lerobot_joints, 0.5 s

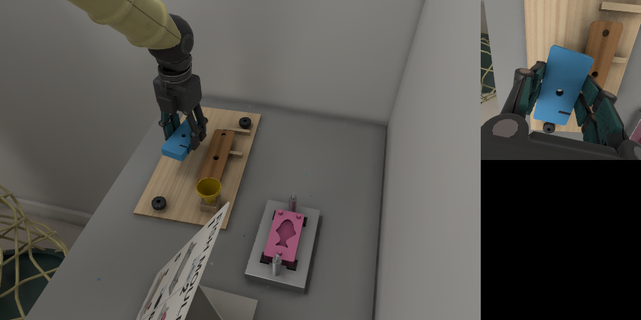R joints 134 5 33 106 138 42 -6, 685 20 91, 0 1 -100, 87 -49 0, 52. Torso joints 614. Camera 772 -684 711, 3 70 -71, 100 -7 -2
{"j1.pos": 133.8, "j2.pos": 5.1, "j3.pos": 33.3, "j4.pos": 106.4, "j5.pos": 138.4, "j6.pos": 41.7, "j7.pos": -5.8, "grip.pos": 46, "t1.pos": 614.0}

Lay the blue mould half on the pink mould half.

{"j1.pos": 135.0, "j2.pos": 7.7, "j3.pos": 29.1, "j4.pos": 103.3, "j5.pos": 141.9, "j6.pos": 43.9, "j7.pos": 22.3, "grip.pos": 37, "t1.pos": 613.8}
